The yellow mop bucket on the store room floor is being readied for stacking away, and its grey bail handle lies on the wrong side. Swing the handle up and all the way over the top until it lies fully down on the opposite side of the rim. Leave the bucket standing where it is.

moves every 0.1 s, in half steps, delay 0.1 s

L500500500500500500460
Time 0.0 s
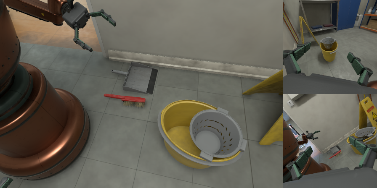C556 R437607257542507590586529458138e328586231 L452614401577529443436528429138e318570446

L505508490504500499460
L511520475508500499460
L522540453516500499460
L532558432523500499460
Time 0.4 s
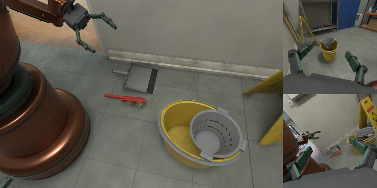C556 R437607257542507590586529458138e328586231 L453616399577530443436530429120e319571446

L537566422527500499460
L538566424525500500460
L535560429523500501460
L534556432521500499468
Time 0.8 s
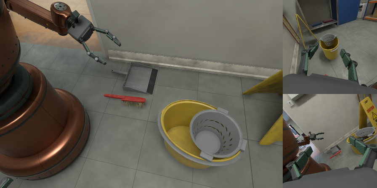C556 R437607257542507590586529458138e328586231 L458626388577537448436539434084e327577448

L532556432522500497500
L533560434523500499500
L534572432527500499500
L541584425532500502500
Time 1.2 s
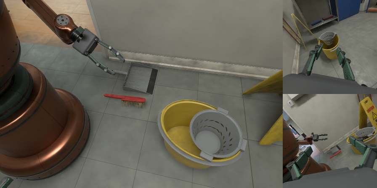C556 R437607257542507590586529458138e328586230 L464633377578540452437547438057e349579464

L547592413534500501500e640568460
L553592405536500501500e629576432
L554594402536500501500e614576412
L556592403536500501500
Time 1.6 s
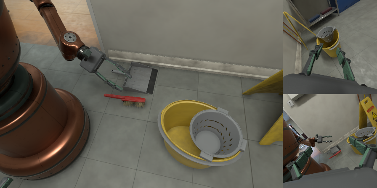C556 R437607257542507590586529458138e328586230 L471647364578547460438557446057e370588461

L559592405536500501500
L563592405538500500500
L567592410540500499500
L570594413542500499500
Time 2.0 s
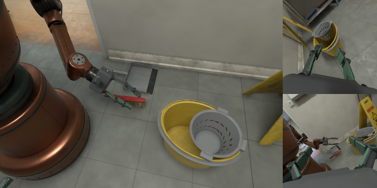C556 R437607257542507590586529458138e328586230 L480661350579553470439567458057e385599444

L573592421542500499500
L576588431544500500500
L573576446542500501500
L563562462538500500500
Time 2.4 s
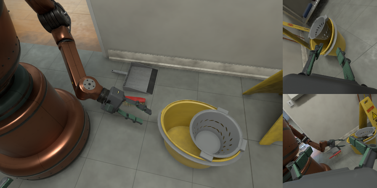C556 R437607257542507590586529458138e328586230 L491675338580557483440576474057e398604423

L547544478528500501500
L530528488519500500500
L517514494
hold
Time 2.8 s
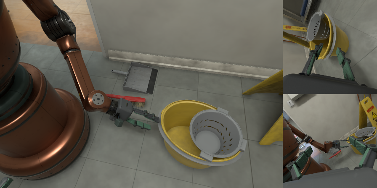C556 R437607257542507590586529458138e328586230 L499682334580559492440579485057e407605408

hold
hold
hold
L515514499
L528528497
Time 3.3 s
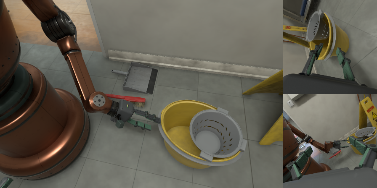C556 R437607257542507590586529458138e328586231 L499683334580559492440579486057e407604407

L541540497
L544544498501500502500
L544540500
L542534501
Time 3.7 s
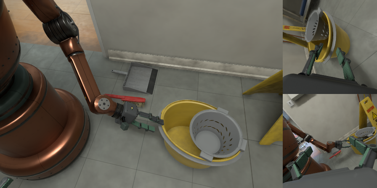C556 R437607257542507590586529458138e328586231 L504688334580559492441579486057e412603402

L538520500
L529502499498500501500
L515484499491498497500
L503468503482496491500
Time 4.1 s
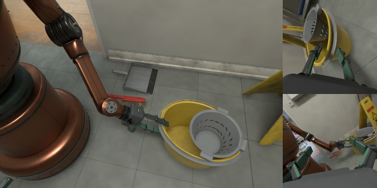C556 R437607257542507590586529458138e328586231 L510692334580559492440579486057e417601397

L497456509474492485500
L496448512468486481500
L499444517466478480500
L502446518465472482500
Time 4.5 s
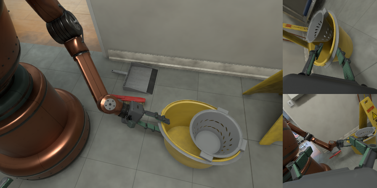C556 R437607257542507590586529458138e328586231 L510686334583554489445580476057e416602402

L507450521468470485500
L509458520472470490500
L505472515481478494500
L505484509
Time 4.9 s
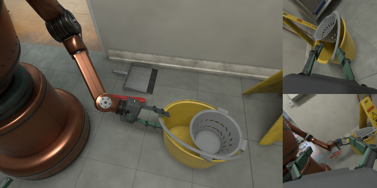C556 R437607257542507590586529458138e328586230 L511679337589546493456578455057e413603405

L501492504
hold
hold
hold
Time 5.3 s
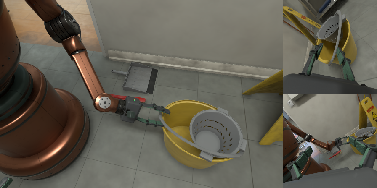C556 R437607257542507590586529458138e328586230 L511677338590544496460576449057e413603404

L501498502492492501461
L504496505486484503500
L511494507477476506500
L519494513473470509500
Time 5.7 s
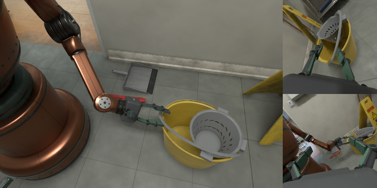C556 R437607257542507590586529458138e328586231 L512677338590544497461575446053e412603404

L528490520468468513500
L530486528466468518500
L532484538465472520500
L528482541463474523500
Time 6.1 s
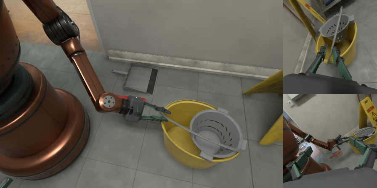C556 R437607257542507590586529458138e328586231 L515676341587550504467563430019e412603401

L526486546461478523500
L524490547460482524500
L523494545458486525500e487502538
L521498544457490523500
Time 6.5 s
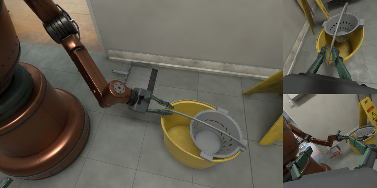C556 R437607257542507590586529458138e328586231 L519673347579561503470544415018e410604405

L520502540457492523500
L517504539456494521500
L515508533454496520500
L512510530453496518500
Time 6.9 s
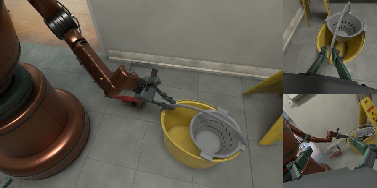C556 R437607257542507590586529458138e328586231 L522674353571570492470520407018e410604412

L510514524452496514500
L509514522452496514500
L507512521455496511500
L506510519461496509500
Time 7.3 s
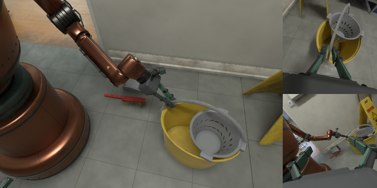C556 R437607257542507590586529458138e328586231 L524676357565572476472494404018e411602420

L504506511472496505500
L503504508
hold
L501500502498500501500
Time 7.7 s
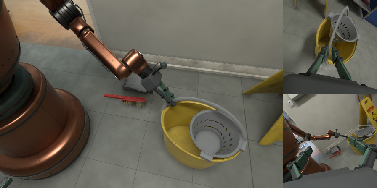C556 R437607257542507590586529458138e328586231 L525677360563569465474476406018e412601425

hold
hold
hold
L498502501488498502530
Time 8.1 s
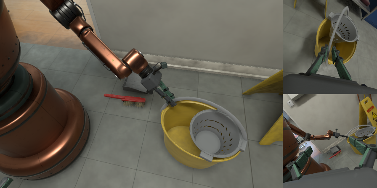C556 R437607257542507590586529458138e328586231 L525677360563569464474475407018e412601426

L498504501476496504500
L495508504465492508500
L492508509456490508500
L492510515453486509500
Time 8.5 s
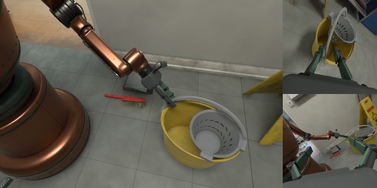C556 R437607257542507590586529458138e328586231 L525678360563566458477464409038e412600427

L494514525451484510500
L497518528451480510500
L497522530451478512500
L499528528454474515500
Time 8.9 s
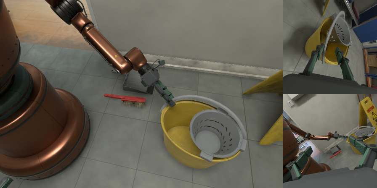C556 R437607257542507590586529458138e328586231 L524680363563557448487442420048e412599432

L499530523456472519500
L502534518462472525500
L504536513466474530500
L508536510473478539500
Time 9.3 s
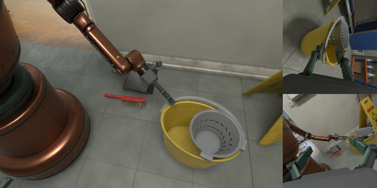C556 R437607257542507590586529458138e328586231 L524685367566551445504424435048e414598432

L506536506480484542500
L506534504487490538500
L505530503494494527500
L503520503
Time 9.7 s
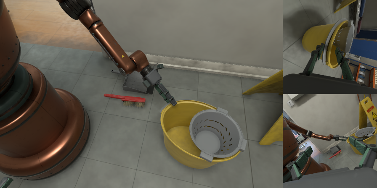C556 R437607257542507590586529458138e328586231 L525690368560558444525420445048e423594433

hold
L501504502501500504500
hold
hold
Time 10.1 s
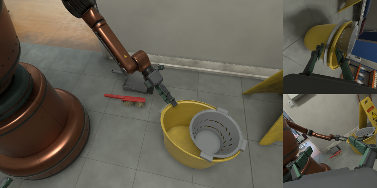C556 R437607257542507590586529458138e328586231 L525692368557560444529422445048e427592432

hold
L491490511498500501540
L480476521498500501540
L463454540498500501540
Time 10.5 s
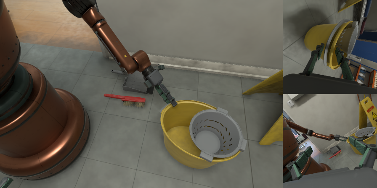C556 R437607257542507590586529458138e328586231 L525692368557560444529422445050e427592433

L449430551500500500540
L449404555499500498540e397494597
L453386549499500498540
L466388537499500498540
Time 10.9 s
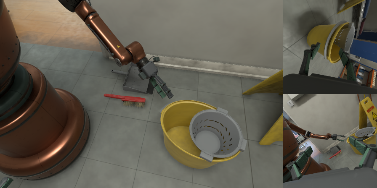C556 R437607257542507590586529458138e328586231 L518682375557561445530422445083e416592444

L478402524499500498540
L487432513499502498540
L494458506499502498533
hold
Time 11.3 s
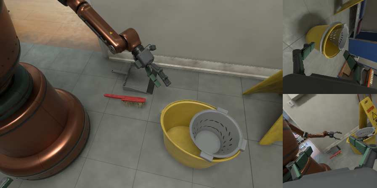C556 R437607257542507590586529458138e328586231 L514668379557560445529422445119e406590454

L500492500498500501500
hold
hold
hold
